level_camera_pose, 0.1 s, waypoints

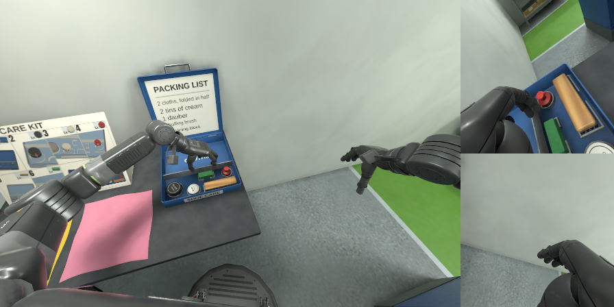R 374 438 304, 0 100 0, 9 0 100, 96, tips 15 -12 123, 21 106 124, 4 106 125, -13 107 122, -28 104 102. L -110 546 412, 0 100 -2, -94 0 -34, 67, tips 14 -6 125, 24 -88 126, 6 -87 125, -10 -40 66, -22 -39 59. Base. Head 5 48. Camera 631, 0 75 66, 100 0 0
R594609326500600500509500600096t500500500i500500500m500500500r500500500l500500500 L473637353500600498406500466067t500500500i500500500m500500500r500500500l500500500 B500500500 E500500

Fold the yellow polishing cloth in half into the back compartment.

L466634348503600497421501439068m500499501l501501499 E502499
